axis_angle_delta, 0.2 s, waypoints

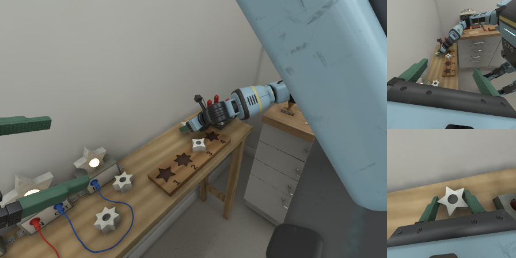R 659 -293 27, 76 -5 -65, -7 -100 0, 61. L 490 211 370, -1 -92 -40, -93 16 -34, 110. Base. Camera 218 255 566, 47 -63 -62, -81 -59 -1

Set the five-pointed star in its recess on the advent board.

right position: 0.0 0.0 0.9; rotation: 0.61 0.17 -0.78 0.1; gripper: 5.1
left position: 0.0 0.0 0.0
